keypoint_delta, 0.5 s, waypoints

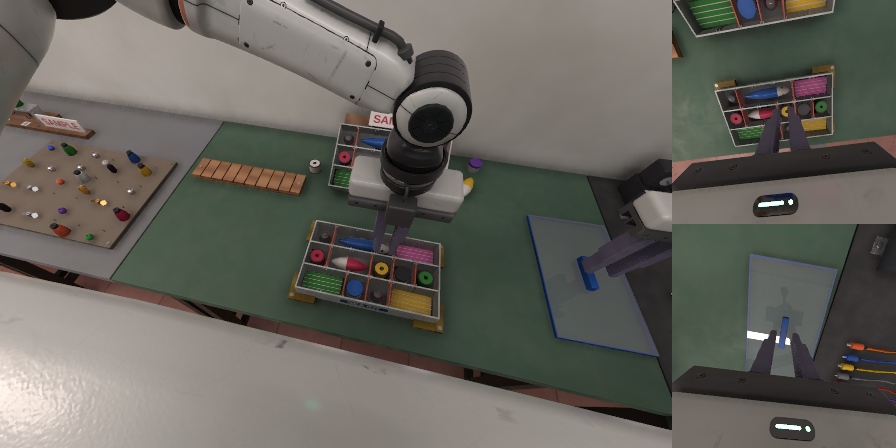R 469 434 196, 0 100 0, 98 0 -19, 28. L 83 395 219, 0 100 0, 97 0 -22, 14. Base. Camera 484, 0 84 55, 100 0 0

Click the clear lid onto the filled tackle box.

R500500500 L419485585573500484425499518 B500500500
